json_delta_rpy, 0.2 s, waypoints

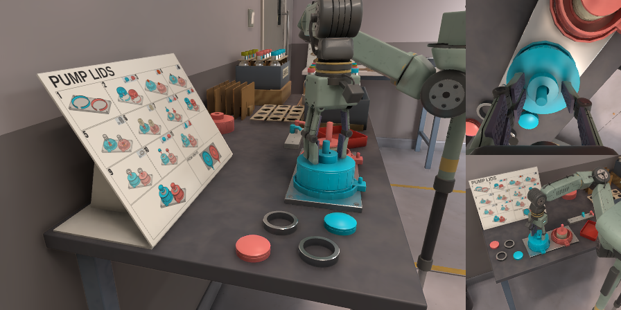R 550 172 87, 0 0 -100, -97 -25 0, 53. Base. Camera 712 797 315, 4 -94 -35, -100 -3 -2

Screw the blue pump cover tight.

{"arm": {"position": {"x": -1.0, "y": 0.1, "z": 0.0}, "rotation": {"roll": 0.0, "pitch": 0.0, "yaw": 4.5}}, "base": {"forward": -0.1, "left": 0.1, "turn_left": 0.0}}
